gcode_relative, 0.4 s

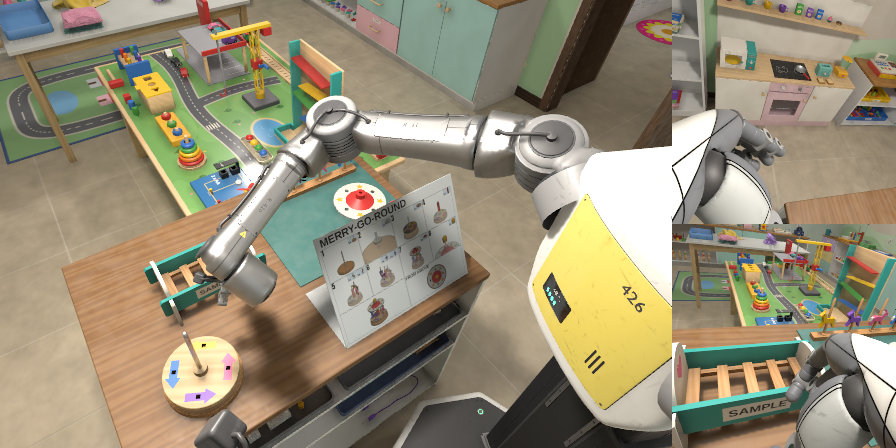R 675 -343 172, 41 -8 -91, -18 -98 1, 28, tips 15 20 122, 16 81 124, 7 47 80, -11 44 71. L 658 138 559, 13 -73 -67, -86 -42 30, 104, tips 9 10 133, 25 -112 135, 7 -113 135, -11 -113 131. Base. Camera 540 265 1009, -13 -67 -73, -99 16 3

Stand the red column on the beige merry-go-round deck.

T1 G91 G1 X-26.9 Y-78.0 Z0.2 A0.5 B-0.1 C-15.9 S27.9
